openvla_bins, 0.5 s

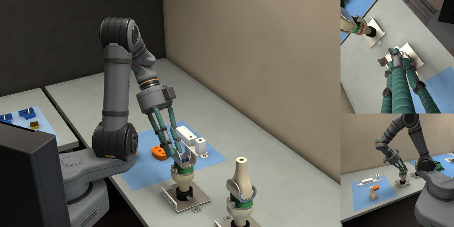R 8 113 1715, 33 93 -13, -89 26 -38, 26. Base. Camera 1081, -5 -88 -47

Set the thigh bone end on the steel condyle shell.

100 92 162 161 119 151 111 128 128 128
